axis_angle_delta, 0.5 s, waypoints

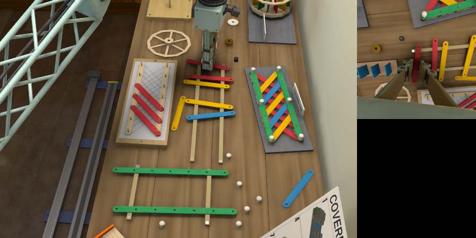R 550 883 31, 0 0 -100, -22 -97 0, 24. Camera 554 -377 1079, -6 68 -73, 100 8 0

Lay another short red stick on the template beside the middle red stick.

position: -0.1 0.0 1.4; rotation: 0.98 0.15 0.09 0.1; gripper: 1.6
